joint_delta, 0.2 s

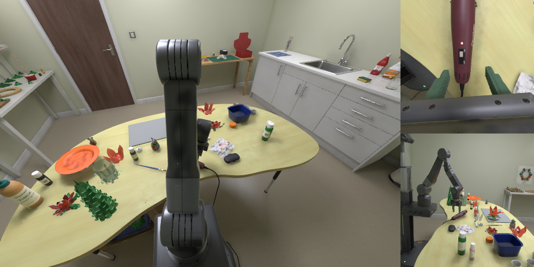R joints 12 38 106 13 35 -86, 441 -114 90, 6 12 -99, 90 -44 0, 64. Torso joints 448. Base. Camera -86 -18 738, 73 -15 -66, -20 -98 0

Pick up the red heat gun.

R493515518511461543500 B500500500
